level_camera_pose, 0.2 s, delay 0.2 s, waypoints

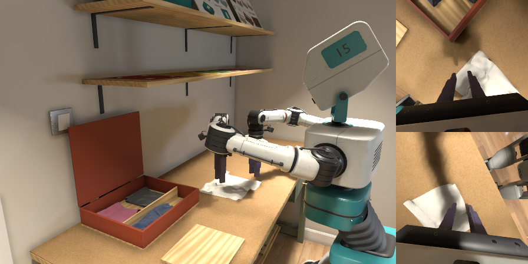R 257 507 1228, 0 100 0, 34 -1 -94, 34. L 93 507 1165, 0 100 -1, -36 1 93, 35. Base. Camera 596, 0 25 97, 100 1 0
R564627557500600500534499406034 L523627541500600499464501593035 B500500500

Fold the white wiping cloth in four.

R567627561501600500546500411034 L528627540500600500451501587035 B500500501
